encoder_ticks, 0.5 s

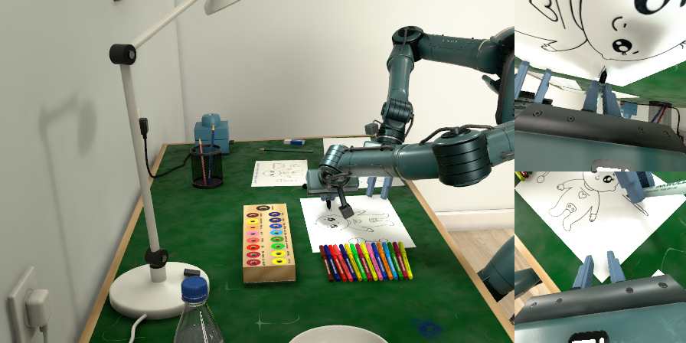R joints 98 46 -121 123 -118 34 31, 411 -74 16, 28 50 -82, 86 -50 0, 26. L joints 80 26 -99 78 127 -38 -58, 531 -33 29, 5 -77 -64, 100 7 -1, 10. Torso joints 266. Base. Camera 624 1404 594, 5 -94 -33, -100 -3 -4
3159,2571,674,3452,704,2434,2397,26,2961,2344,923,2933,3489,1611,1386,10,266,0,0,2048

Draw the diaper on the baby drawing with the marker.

3157,2569,672,3450,706,2434,2396,26,2963,2380,917,2986,3473,1624,1403,0,266,0,0,2048
